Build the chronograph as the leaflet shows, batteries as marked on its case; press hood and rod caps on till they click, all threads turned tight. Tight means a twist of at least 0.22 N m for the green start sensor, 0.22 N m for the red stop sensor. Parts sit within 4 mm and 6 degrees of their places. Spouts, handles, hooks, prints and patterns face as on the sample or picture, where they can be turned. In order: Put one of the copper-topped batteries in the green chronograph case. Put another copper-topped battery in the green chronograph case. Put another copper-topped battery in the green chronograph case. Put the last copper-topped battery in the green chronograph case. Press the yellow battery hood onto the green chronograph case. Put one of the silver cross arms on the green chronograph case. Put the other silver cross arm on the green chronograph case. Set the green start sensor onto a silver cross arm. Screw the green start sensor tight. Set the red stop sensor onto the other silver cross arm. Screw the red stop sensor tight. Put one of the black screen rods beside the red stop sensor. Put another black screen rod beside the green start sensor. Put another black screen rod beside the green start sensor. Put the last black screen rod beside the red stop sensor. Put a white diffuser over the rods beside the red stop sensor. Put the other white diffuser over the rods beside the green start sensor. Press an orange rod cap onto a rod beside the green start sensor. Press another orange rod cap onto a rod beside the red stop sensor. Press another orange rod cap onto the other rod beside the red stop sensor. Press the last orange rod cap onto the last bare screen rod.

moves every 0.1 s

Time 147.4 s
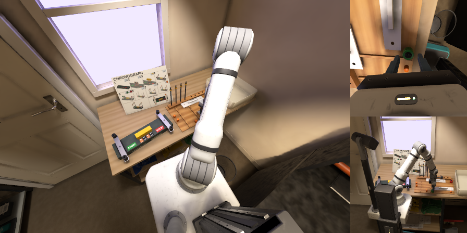C553 R556680385500600499564499423050e542539344 E477554

hold
hold
hold
R500505500
R500511500501501500500
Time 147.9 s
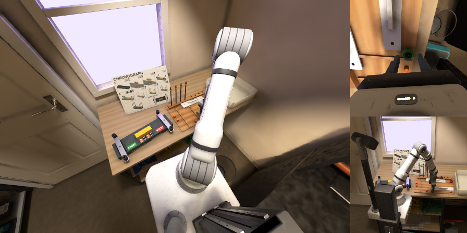C553 R556681385500600500564500423050e543540345 E477554

R499515500
R499515500
R500513500
R500510500
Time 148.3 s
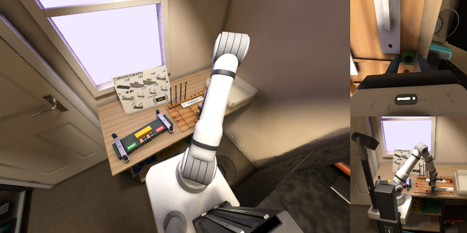C553 R556687385500600500563500422050e544544349 E477554

R500506500
hold
hold
R500499500500500500460
R500499500500500500460
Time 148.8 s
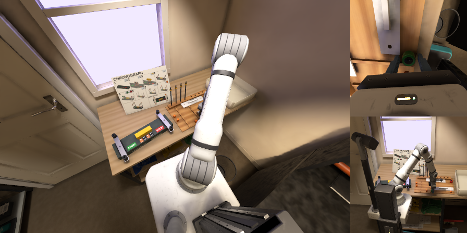C553 R556689385500600500563500422049e544545350 E477554

R500500500500500500460
R500500499500500500460
R500500500500500500464
hold
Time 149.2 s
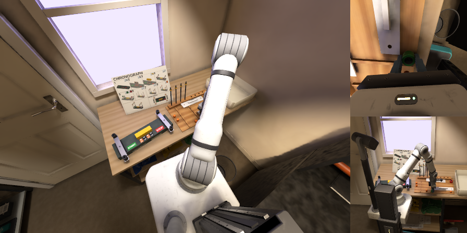C553 R556689385500600500563500422033e544545350 E477554

R500498500
R500491500
R499483499500499500500
R496476497500496500500
